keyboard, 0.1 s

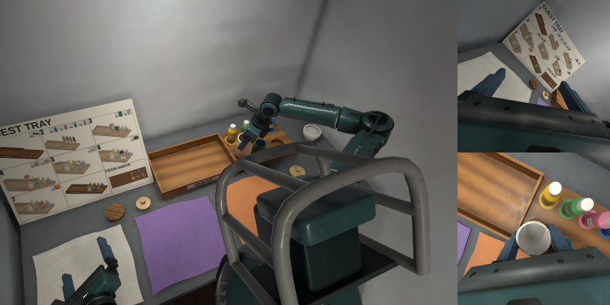R 123 799 773, -29 95 14, 42 0 91, 58. L -284 743 294, -52 23 82, 64 -53 55, 110. Base. Camera 903, 6 74 67, 100 -8 0

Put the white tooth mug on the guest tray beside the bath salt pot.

R> f3 x5
